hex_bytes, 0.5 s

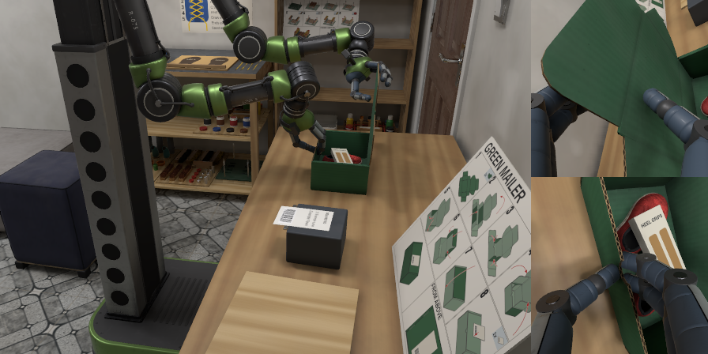R 135 505 1205, 49 83 27, 85 -39 -35, 0, tips 0 -8 144, 12 7 147, -12 7 146. L 299 350 1252, 24 22 -94, -69 73 -1, 46, tips 0 32 145, 12 -31 147, -12 -31 147. Base. Camera 1378, -1 44 90, 100 1 0

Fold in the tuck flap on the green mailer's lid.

7E07E1863800800800FFF8007F58128007EF7FB8008008008137ED7C37898BA9C4A21800800800800800800800800800800800800
